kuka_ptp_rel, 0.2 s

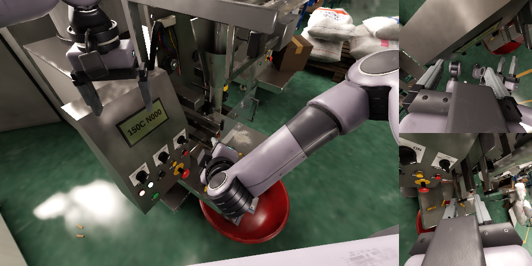R joints 90 16 -125 122 -161 93 -114, 444 -84 674, 86 -3 -52, 43 -50 75, 39. L joints 105 26 -90 90 104 -96 65, 457 112 837, 0 0 -100, 0 -100 0, 94. Torso joints 157. Camera 137 -10 1080, 67 -8 -73, -12 -99 0

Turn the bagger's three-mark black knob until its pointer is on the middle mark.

R: PTP_REL {A1 2.61, A2 -10.61, A3 -8.49, A4 -6.16, A5 -1.82, A6 -1.98, A7 5.24}
L: PTP_REL {A1 0.17, A2 -0.05, A3 0.10, A4 -0.11, A5 0.14, A6 -0.19, A7 -0.03}
SET_torso({t1 -1.8})
